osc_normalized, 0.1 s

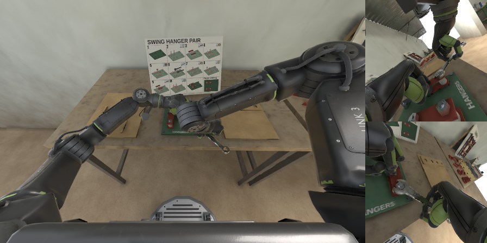R 387 -99 29, -3 -4 -100, 64 -76 2, 5, tips 18 32 107, 18 59 108, 6 45 63, -10 43 56, -22 42 51. L 491 -31 45, 0 -62 -78, 0 78 -62, 0, tips 21 -44 80, 18 -47 124, 6 -44 74, -10 -40 66, -23 -39 60. Base. Head 0 50. Camera 98 0 462, 64 0 -77, 0 -100 0

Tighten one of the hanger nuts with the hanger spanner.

[0.000, 0.000, 0.000, 0.000, 0.000, 0.000, 1.00, 0.000, 0.000, 0.000, 0.000, 0.000, 0.000, 0.000, 0.000, 0.000, 0.000, 0.000, 0.000, 0.000, 0.000, 0.000, 0.000, 0.000, 0.000, 0.000, 0.000, 0.000, 1.00, 0.000, 0.000, 0.000, 0.000, 0.000, 0.000, 0.000, 0.000, 0.000, 0.000, 0.000, 0.000, 0.000, 0.000, 0.000, 0.000, 0.000, 0.000, 0.000, 0.000]
